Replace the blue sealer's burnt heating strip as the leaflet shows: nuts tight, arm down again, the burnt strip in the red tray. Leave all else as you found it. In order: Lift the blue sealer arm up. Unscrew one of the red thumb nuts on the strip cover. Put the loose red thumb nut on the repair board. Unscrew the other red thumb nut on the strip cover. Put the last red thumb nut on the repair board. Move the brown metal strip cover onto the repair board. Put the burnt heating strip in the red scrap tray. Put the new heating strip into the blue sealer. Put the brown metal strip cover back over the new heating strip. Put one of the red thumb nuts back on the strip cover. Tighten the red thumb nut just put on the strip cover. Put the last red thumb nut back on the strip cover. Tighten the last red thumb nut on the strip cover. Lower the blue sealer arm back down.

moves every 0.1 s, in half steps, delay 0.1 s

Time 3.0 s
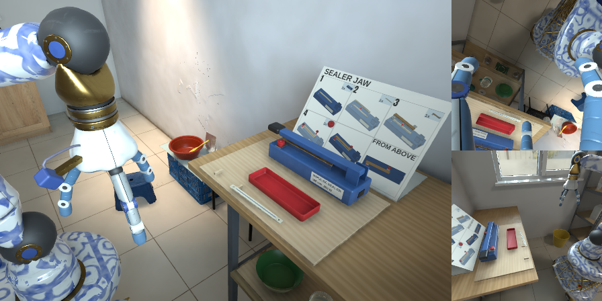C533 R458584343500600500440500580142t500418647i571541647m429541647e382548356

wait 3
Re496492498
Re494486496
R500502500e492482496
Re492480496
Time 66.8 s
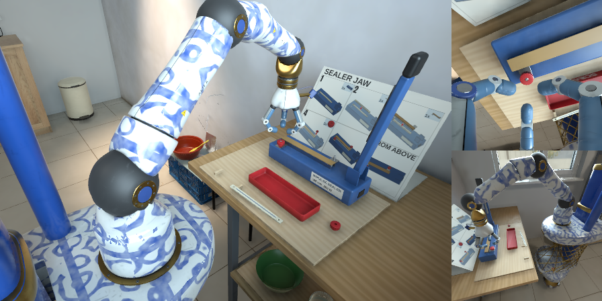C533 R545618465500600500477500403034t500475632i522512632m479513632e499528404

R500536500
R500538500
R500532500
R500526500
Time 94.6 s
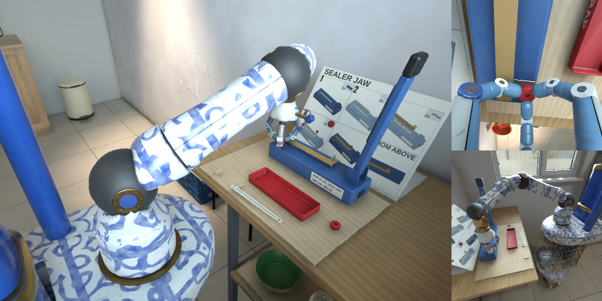C533 R546628465500600500405500469018t500483632i515509632m485509633e527547388

hold
hold
Rt500504497i494496496m507496495
Rt500501500i499500500m501500500
Rt500499500i501500500m499500500
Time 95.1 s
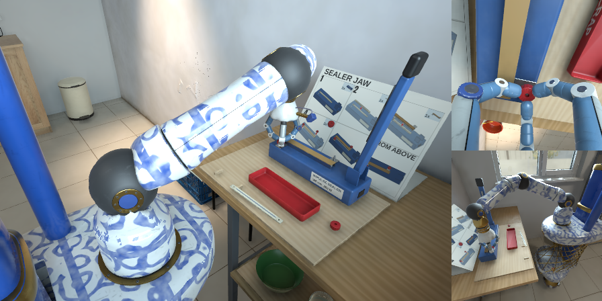C533 R546628465500600500406500465018t500483632i515509632m485509633e528547388

Rt500498500i502501500m498501500
Rt500497500i502501500m498501500
Rt500497500i503502500m497502500
Rt500496500
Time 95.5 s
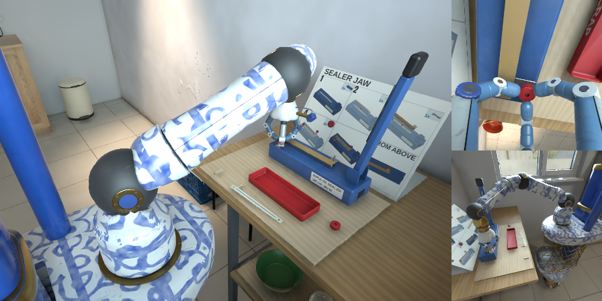C533 R546628465500600500406500465023t500481632i517510633m483510633e528547388

hold
hold
hold
R500500500500526500500
R500500500500572500500
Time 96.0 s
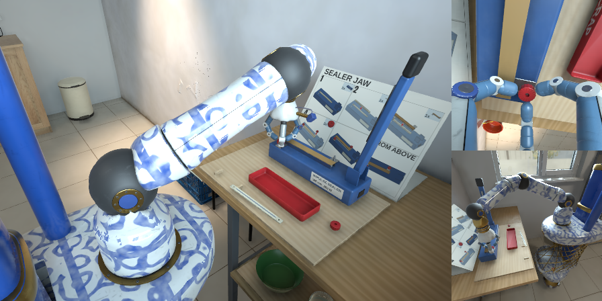C533 R546628465500600500406500465028t500477632i519511633m481511633e528547388

R500498500498606500500e488486507
R500498500498616500500
R500498500500618500500
R500498500500618500500
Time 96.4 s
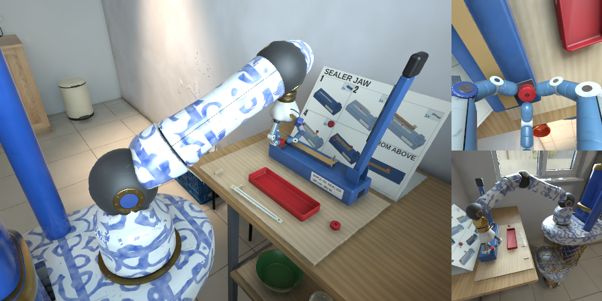C533 R546628465500600500405500533028t500477632i519511633m481511633e525544389

R500498500500616500500e485484509
R500500500500616500500
R500498500500616500500
R498498500498618502500
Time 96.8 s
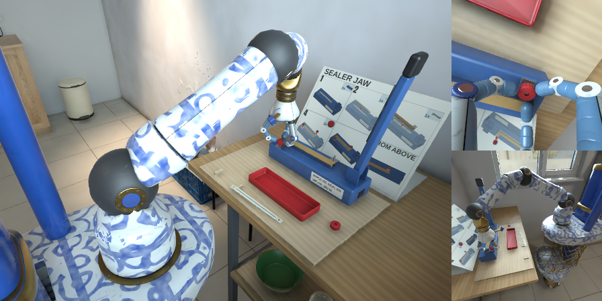C533 R546628465500600500465500594028t500477632i519511633m481511633e521540391

R500500500500616500500
R502500500500616500500e483488511
R500498498500616500500
R500500500498618500500
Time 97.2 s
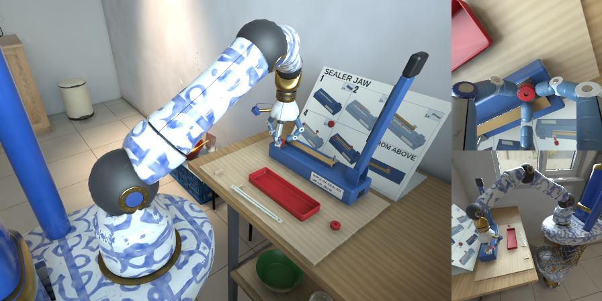C533 R546628465500600500550500587028t500477632i519511633m481511633e517536395

R498500500498618500500
R500500500500618500500e481490513
R500500498500616500500
R500500498500616500500
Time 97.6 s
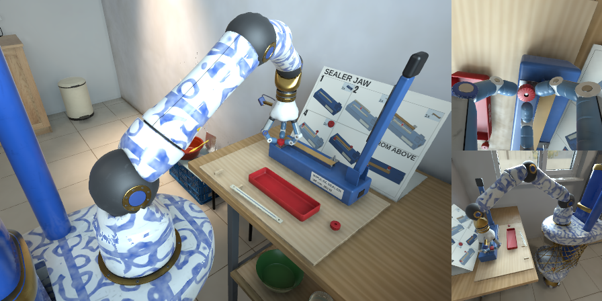C533 R546628465500600500599500516028t500477632i519511633m481511633e512534398

R500500500500614498500
R500500500498616498500e481494515
R500500500498616500500
R500502500500618500500
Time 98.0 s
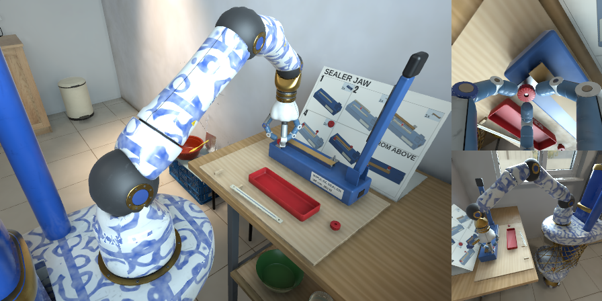C533 R545628465500600500575500434028t500477632i519511633m481511633e507532401

R500502500500618498500
R500500500500616498500
R500500500500590500500
R500500500500544500500
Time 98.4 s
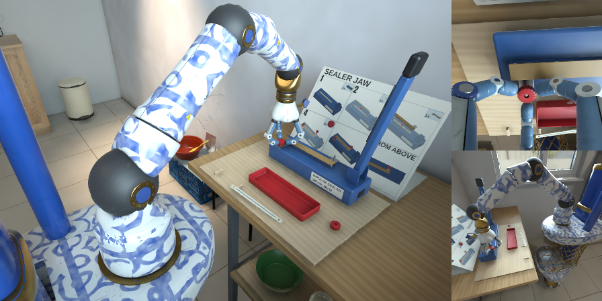C533 R546629465500600500497500400028t500477632i519511633m481511633e502531405

hold
hold
Rt500504500i497498500m503498500
Rt500506500i496497500m505497500
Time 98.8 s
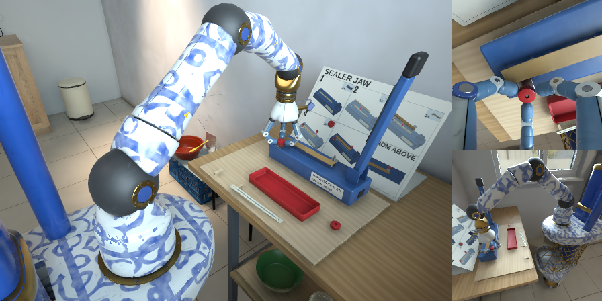C533 R546629465500600500477500403028t500477632i519511633m481511633e501531406

Ri496497500
Rt500501500i499499499m501499499
Rt500502498i495497496m505497496
Rt500505496i491495494m509494493
Ri491495494m510494493
R500498500m509495494
R500498500500492500500i492496495
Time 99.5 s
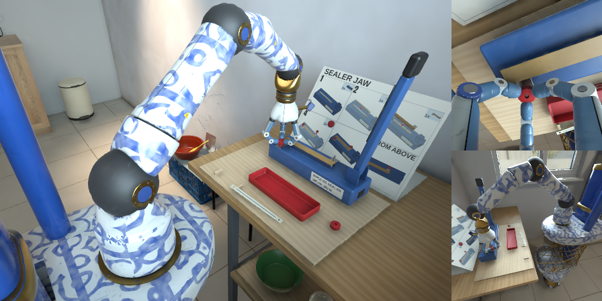C533 R546629465500600500478500403019t500483631i515508632m484509632e501531406

R500498500500452500500
R500498500500408500500
R500498500500388500500t500505497i492495495e527504480
R500498500500384502500t500506496i491494493m511495493
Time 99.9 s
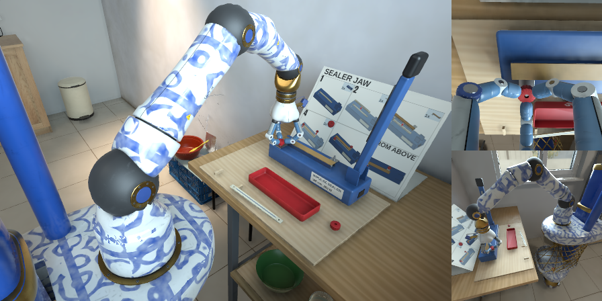C533 R546629465500600500524500403019t500483631i515509632m484508632e503531405

R500498500500384502500t500507495i490494492m512494492
R500498500502382500500t500508495i489493492m513494492
R500498500502384500500
R500498500500384500500
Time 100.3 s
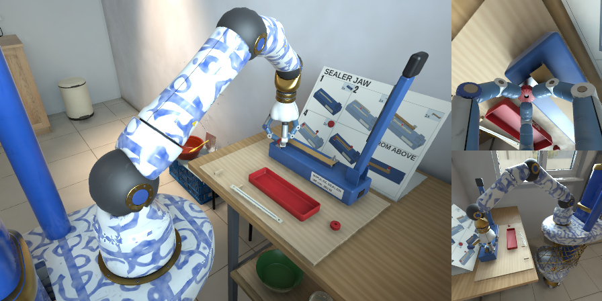C533 R546629465500600500590500457018t500483631i515509632m484508632e508532401

R500498500500384502500e527512482
R500498500500382502500
R502498500500384500500
R500498500502384500500
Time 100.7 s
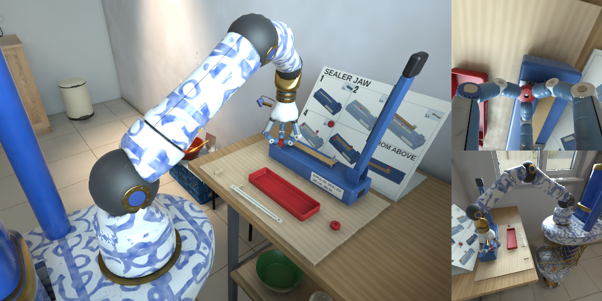C533 R546629465500600499591500542018t500483632i515508632m484508632e513534397

R500498500502382502500e525514480
R502498500500384502500
R502498500500384500500
R502498500502384500500
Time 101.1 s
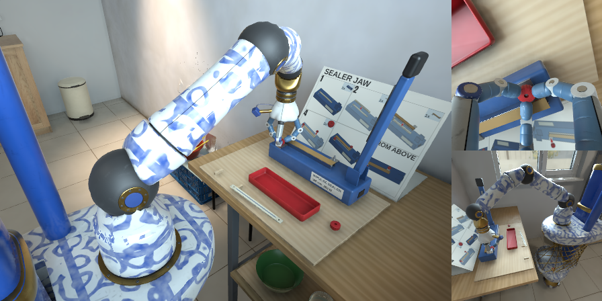C533 R546629465500600500525500597018t500482632i515508632m485508632e518537394

R502498500500382500500e523518485
R502498500500382500500
R502498500500384500500
R502498500502384500500
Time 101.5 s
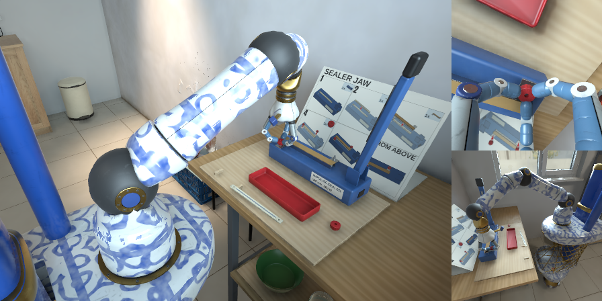C533 R546628465500600500441500581018t500482632i515508632m485508632e522541391

R502498500502384500500
R500498500500384500500e517524489
R500500500500384500500
R500500500500392500500
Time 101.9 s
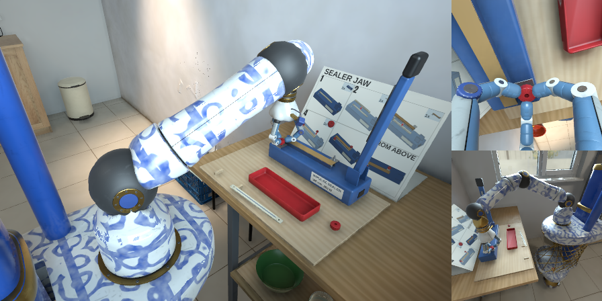C533 R546628465500600500400500506018t500483632i515508632m485509632e526545389

R500494500500432500500
R500486500
R500476498
R500472500500500500500t500505497i492495495m508496495
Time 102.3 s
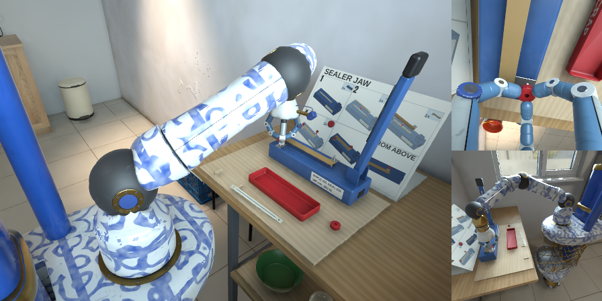C533 R546626465500600500406500465018t500483632i515508632m485509632e528547388

R500482500
hold
hold
R500490500500528500500
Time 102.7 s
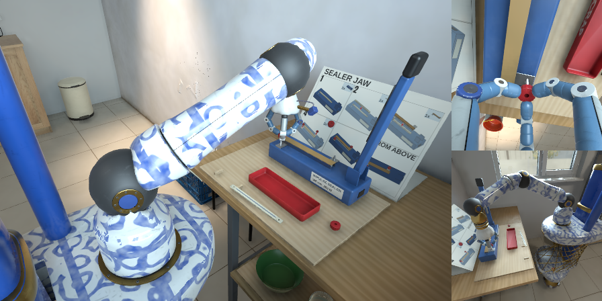C533 R546623465500600500406500465018t500483632i515508632m485509632e527545387

R496482502500558500500
R483480513500576500500t500506496i492495494m509496494e485484513
R463486524498586500500i490494493m510495493e479486523
R440504536498586500500t500508495i489493492m511494492
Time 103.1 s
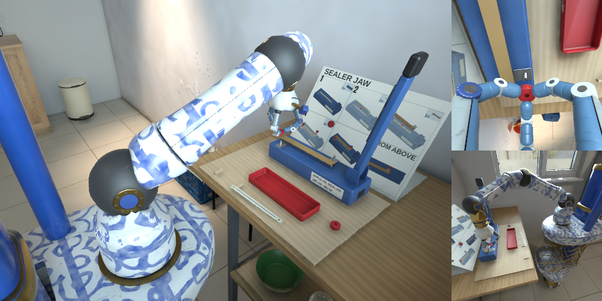C533 R543620467500600500400500509018t500483632i515508632m485509632e525542388

R424526539500580500500m512494492
R418544533500574500500
R418552527500566500500
R429560520500558500500
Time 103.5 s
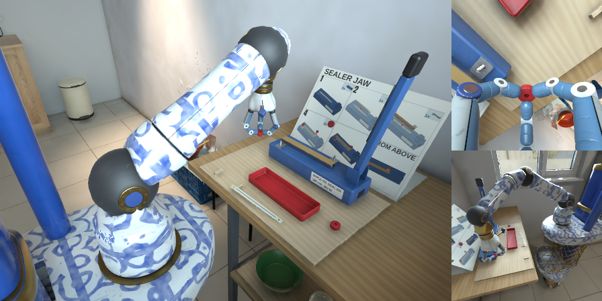C533 R527626474500600500422500563018t500483632i515508632m485509632e518540396

R445566515500552502500
R470564508500540502500
R490556503500528500500e503524514
R500542500
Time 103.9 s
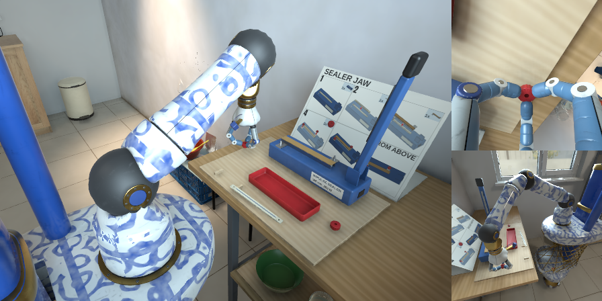C533 R517640477500600499448501586018t500483632i515508632m485509632e514542404

R500528500502504500500t500507495i490494493m510495493
R500514498t500505496i492495495m508496495
hold
Rt500506496i491494494m509496494
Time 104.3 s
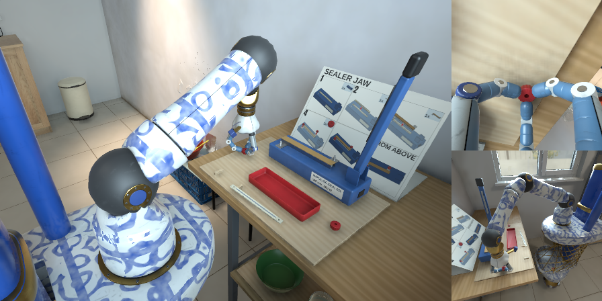C533 R517645477500600500452500588019t500482631i515508632m485509632e515546405

Rt500507496i490494493m511495493
Rt500508495i489493492m512494492
R500504500
R500506500
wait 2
Rt500504498i494496497m506497497
Rt500501500i499500500m501500500
Rt500499500i501500500m499500500
Rt500498500i501501500m499501500
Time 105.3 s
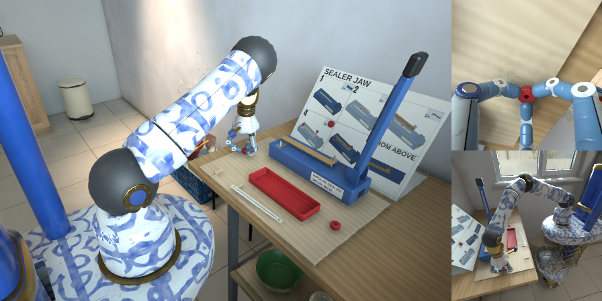C533 R517646477500600500452500588020t500482631i516509632m484509632e515546405

Rt500497500i502501500m498501500
Rt500497500i502501500m498501500
Rt500492501i508505500m493505500
hold
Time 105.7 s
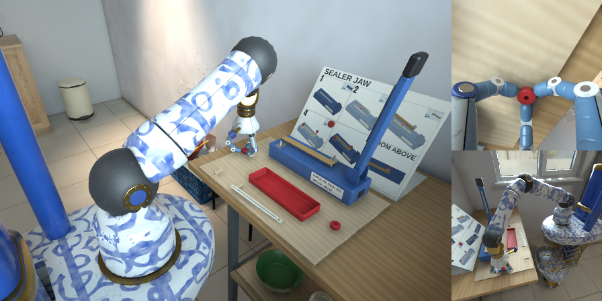C533 R517646477500600500452500588026t500478631i518510632m482510632e515546405

Rm495503500
Rt500498501i502501501
R500488500500502500500
R500472500
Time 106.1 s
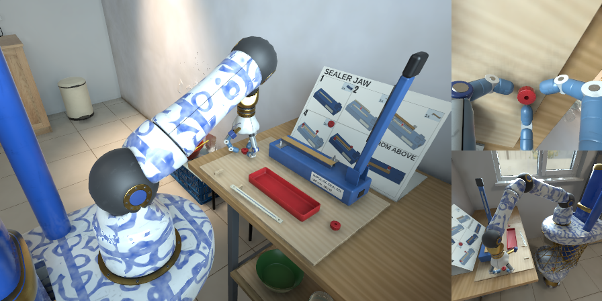C533 R517646477500600500452500588040t500472632i525514632m476514632e515546405

R510450497500506500500
R526430492500514500500
R547426485500526500500
R571438478498536500500
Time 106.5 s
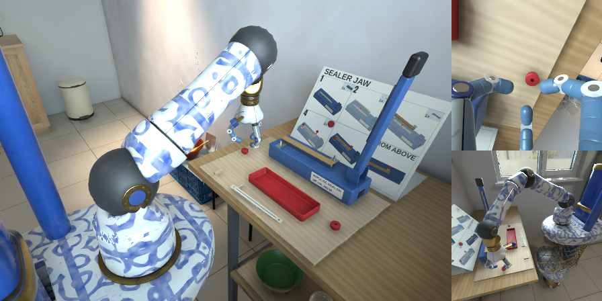C533 R521634476500600500459500591040t500472633i525514633m476514632e514540402

R586454471498546500500
R590466466500554500500
R590476460500566500500e518498473
R588482457498582500500e517500477
